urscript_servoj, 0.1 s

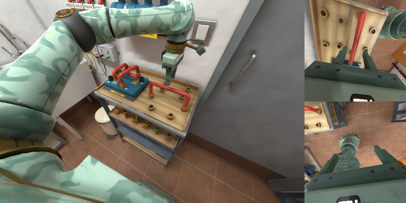R joints 147 49 -90 117 -94 134 -155, 319 -200 352, 0 0 -100, 0 -100 0, 110. L joints 114 25 -95 85 141 -113 2, 533 115 177, 0 0 -100, -100 8 0, 48. Torso joints 292. Camera 156 33 446, 61 28 -74, 42 -91 0
servoj([2.5727, 0.8477, -1.5741, 2.0399, -1.6385, 2.3448, -2.7035]) # right
rq_move(0) # right
servoj([1.9972, 0.4409, -1.6617, 1.4876, 2.4536, -1.9744, 0.0432]) # left
rq_move(144) # left
set_torso([0.292])

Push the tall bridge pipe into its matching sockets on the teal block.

servoj([1.9791, 0.4427, -1.6618, 1.4927, 2.4311, -1.9601, 0.0395]) # left
